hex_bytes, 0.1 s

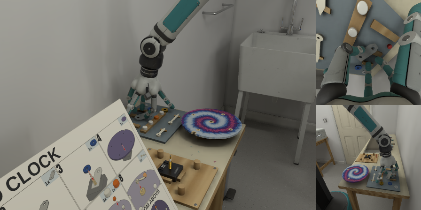R -53 491 965, -16 98 9, -61 -17 77, 38, tips 0 -27 146, 111 -36 131, 16 22 147, -16 22 147, -111 -36 131. Base. Camera 524, 0 43 90, 100 -1 0

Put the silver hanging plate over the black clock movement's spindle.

7E67EE8157F37F47EFD07800800800800800800800800800800800800800800800800800800
